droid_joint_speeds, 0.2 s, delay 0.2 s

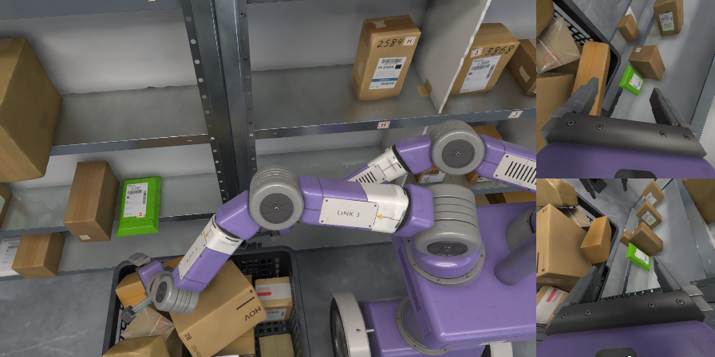R joints -61 95 22 62 13 -17 81, 201 556 794, 14 87 -47, 65 28 71, 94. L joints 75 55 -37 71 -71 -52 -46, 98 822 747, 51 54 -67, 65 27 71, 91. Torso joints 150. Camera -290 530 1666, 58 -4 -81, -9 -100 -1

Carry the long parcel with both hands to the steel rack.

[0.00, -0.04, 0.00, 0.03, 0.03, 0.00, -0.01, 0.00, -0.01, -0.03, -0.01, 0.02, -0.01, -0.01, 0.00, 0.03, -0.097]
